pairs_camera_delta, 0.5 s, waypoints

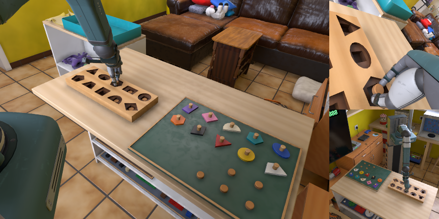R -216 -128 933, -4 77 64, 10 -64 77, 8, tips 15 30 125, 15 64 125, 6 43 71. Base. Camera 559, 5 -77 -64

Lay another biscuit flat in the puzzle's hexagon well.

position x=+0 y=+1 z=+1 rotation rx=+0.0 ry=+0.1 rz=+0.0 grip=+9 thumb thumb_x=+0 thumb_y=-7 thumb_z=+0 index index_x=+0 index_y=+7 index_z=+0 middle middle_x=+0 middle_y=+0 middle_z=+1 | base forward=+0 left=+0 turn_left=+0.0
